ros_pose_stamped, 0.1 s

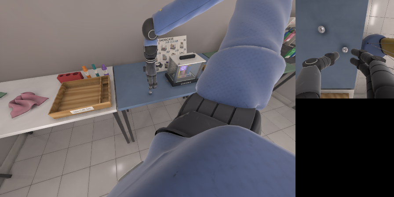R 487 -497 102, -4 1 -100, -86 51 4, 33, tips 0 -28 177, 15 27 178, -15 27 178. Base. Head -47 48. Camera 108 -65 594, 45 -48 -75, -73 -69 0
pose: {position: {x: 0.4867, y: -0.4966, z: 0.1017}, orientation: {x: 0.493, y: -0.870, z: -0.013, w: 0.014}}
gripper: {position: 0.0330}
thumb: {thumb_x: 0.0000, thumb_y: -0.0281, thumb_z: 0.1767}
index: {index_x: 0.0152, index_y: 0.0273, index_z: 0.1785}
middle: {middle_x: -0.0152, middle_y: 0.0274, middle_z: 0.1778}
base: {forward: 0.0000, left: 0.0000, turn_left: 0.000}
head: {pan: -0.814, tilt: 0.843}

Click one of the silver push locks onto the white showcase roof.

pose: {position: {x: 0.4871, y: -0.4949, z: 0.0772}, orientation: {x: 0.493, y: -0.870, z: -0.015, w: 0.010}}
thumb: {thumb_x: 0.0000, thumb_y: -0.0281, thumb_z: 0.1768}
index: {index_x: 0.0152, index_y: 0.0272, index_z: 0.1785}
